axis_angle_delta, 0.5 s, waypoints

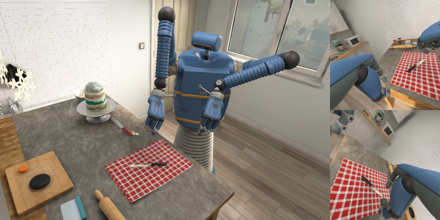R 595 -362 181, 13 -33 -94, 98 19 7, 27, tips 29 38 176, 30 112 178, 11 70 119, -18 65 107. L 556 -50 193, 5 -26 -96, -100 5 -6, 10, tips 26 -50 198, 29 -100 200, 11 -70 120, -18 -65 107. Camera 1649 -242 960, -86 -3 -50, -6 100 5

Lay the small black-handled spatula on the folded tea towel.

done
